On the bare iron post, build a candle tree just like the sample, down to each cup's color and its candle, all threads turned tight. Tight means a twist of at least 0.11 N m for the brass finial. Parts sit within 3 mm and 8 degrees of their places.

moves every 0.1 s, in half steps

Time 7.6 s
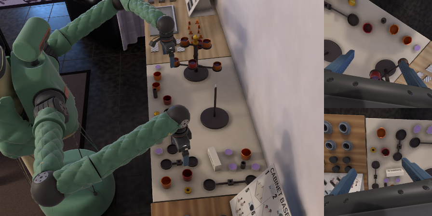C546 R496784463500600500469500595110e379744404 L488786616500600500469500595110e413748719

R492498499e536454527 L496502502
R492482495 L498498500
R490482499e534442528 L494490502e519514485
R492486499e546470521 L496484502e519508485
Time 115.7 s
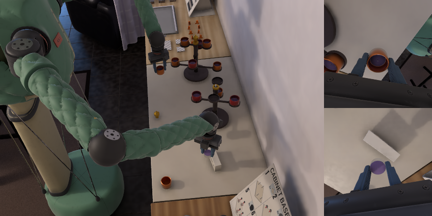C546 R524823488501600500587499452036e432709418 L475825644500600500405500469047e421713748

R398506440 L570440438
R396510442e460508470 L572438436e584488425
R396512444e462506474 L570438436e582484423
R394512444e458510474 L570436436
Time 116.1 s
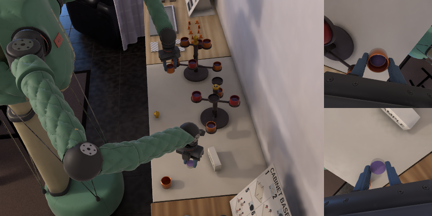C546 R506825478500600500588500452036e414708406 L489814632500600500405500469047e434707738

R396512444e459510476 L568438438
R399512446e459508478 L572438438
R409512451e469508486 L570440438
R419512457e479506491 L572438438
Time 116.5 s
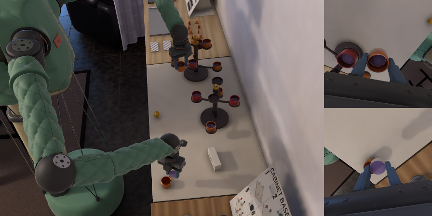C546 R484828465500600500587500451036e396707396 L506799617500600500405500469047e445702726

R432510464e490506497 L574438435500502498500
R453506477 L574440437
R467504486 L574442435
R482502493 L574452433
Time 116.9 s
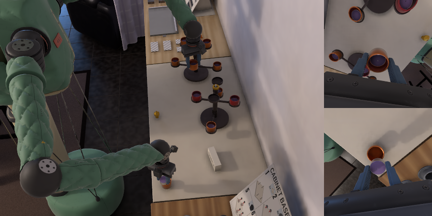C546 R475829461500600500587500451036e386706393 L522787603500600500405500470047e455696712

L576460431
L578472431
L576484433
L568492440
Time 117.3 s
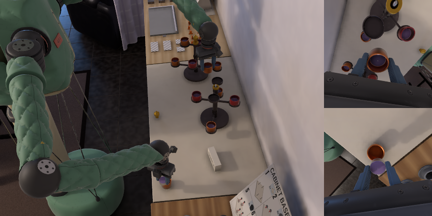C546 R475829460500600500587500451036e386706392 L536782590500600500405500470047e464695695

L551498453
L536500468
L523500481
L509500491
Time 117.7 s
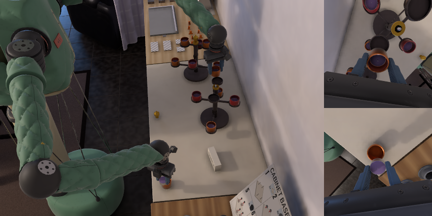C546 R475829460500600500587500452036e385706392 L545782582500600500405500470047e467696684

L502500498
hold
hold
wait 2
R494502500
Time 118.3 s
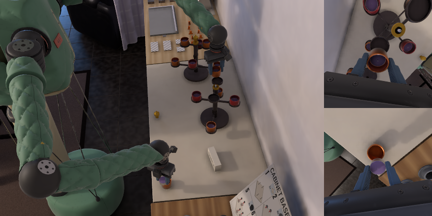C546 R475829460500600500587500451036e385706392 L546782582500600500405500470047e468697684

R494502502
hold
hold
hold
R500504508
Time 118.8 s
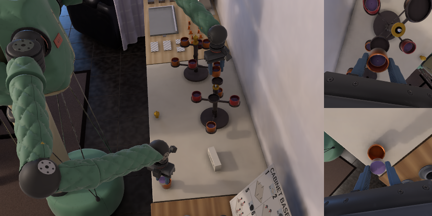C546 R475829461500600500587500451036e386706392 L546782582500600500405500470047e468697684

R507506516
R512512525
R514516527
R507524518
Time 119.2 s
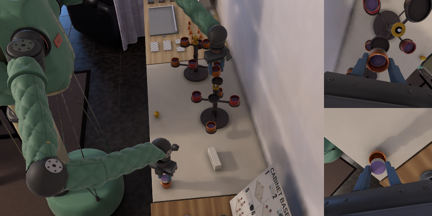C546 R478831465500600500587500451036e391707394 L546782582500600500405500470047e468697684

R498528508
R494526502
R496520500
R496512498
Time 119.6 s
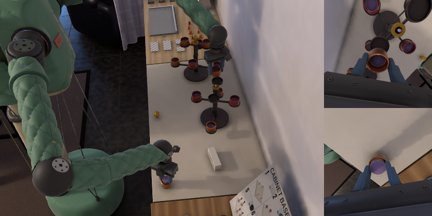C546 R478836466500600500587500451036e393709395 L546782582500600500405500470047e468697684

R496506500
hold
hold
R496500500500500500529 L502502494
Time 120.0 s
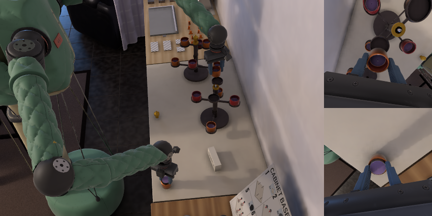C546 R478837466500600500587500451036e394709396 L546782582500600500405500470047e468697684

L503508484500498500500
L505516478
R498502500 L505522478
L503524488
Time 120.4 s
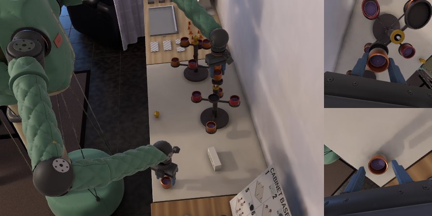C546 R478837466500600500587500451065e394709396 L547785578500600500405500469047e469699679

R496502500 L500522498
R496510502 L498520502
R496520502 L496518502500500500518
R496526502
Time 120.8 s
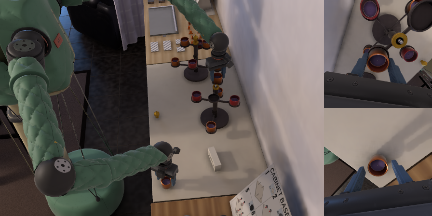C546 R478839466500600500587500451065e395710396 L547789577500600500405500469047e469701678

R496524500498500500460e560518528 L498504500
R496516500498500500460 Le513530447
R498506498500500500460
R496500500500500500460 L498500502
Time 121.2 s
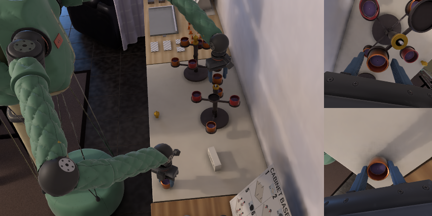C546 R478842466500600500587500451047e396711397 L547790577500600500405500469065e469701678

R496502500500500500490 L498498502
R496502500500500500490 L498488502
R496502500500500500490 L498476502
L496464500
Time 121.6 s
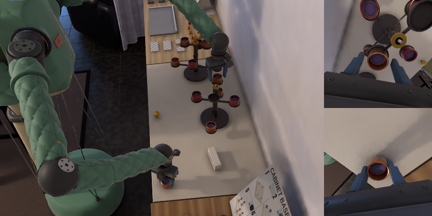C546 R478842466500600500587500451047e396711397 L547788577500600500405500469065e469700678

R496500500 L490458501500498500482
R496490500 L474468500500490500500
R496478500 L454482499500482500500
R498458504 L430492496500476500500
